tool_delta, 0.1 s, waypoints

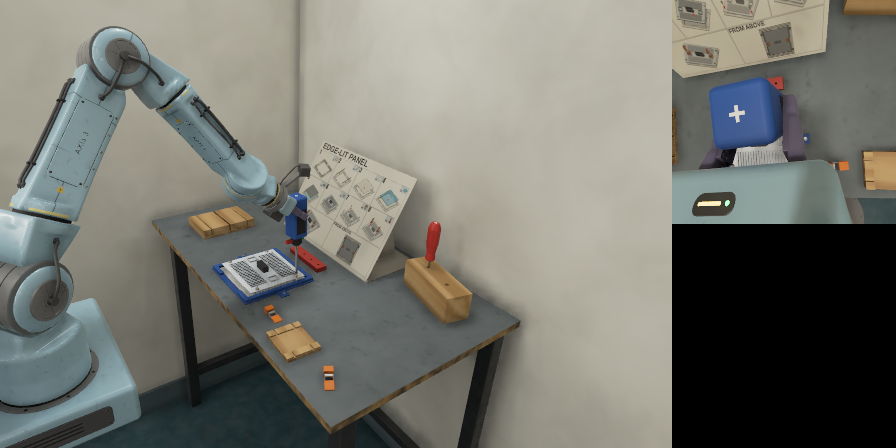R -64 478 1052, 60 63 49, 63 1 -78, 41. Base. Camera 1481, 2 43 90, 100 -4 0

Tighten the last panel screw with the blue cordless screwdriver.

R495498504500498500491 B500500500
